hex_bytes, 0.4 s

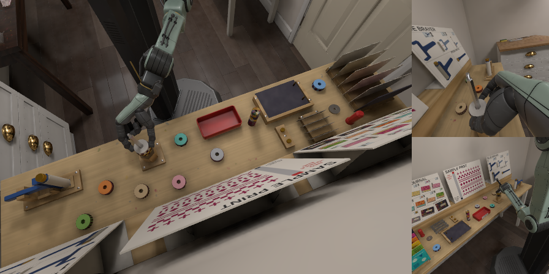R -238 618 215, 15 70 -70, -98 0 -21, 28, tips 20 23 149, 20 87 150, 8 54 76, -14 52 68. Base. Camera 740, -4 93 36, 100 4 0

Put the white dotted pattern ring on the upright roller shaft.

7F9803809800800800B897ED6EA8347DE905836800800800800800800800800800
